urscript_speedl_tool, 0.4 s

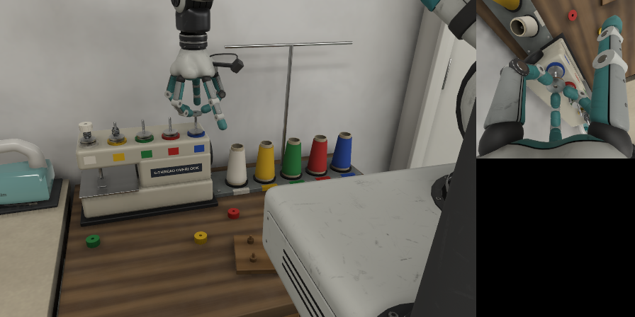R -92 296 843, 0 100 0, -93 0 -36, 27, tips 0 -21 133, 98 -32 141, 12 17 133, -13 17 133, -90 -29 145. Base. Camera 524, 1 44 90, 100 -2 0

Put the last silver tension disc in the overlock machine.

speedl(in_tool([0.000, -0.001, 0.016, 0.00, 0.00, 0.00]), a=5)
rq_move(236)
set_thumb([0.000, 0.000, 0.000])
set_index([0.000, 0.000, 0.000])
set_middle([0.000, 0.000, 0.000])
set_ring([0.000, 0.000, 0.000])
set_little([0.000, 0.000, 0.000])
set_base([0.000, 0.000, 0.000])
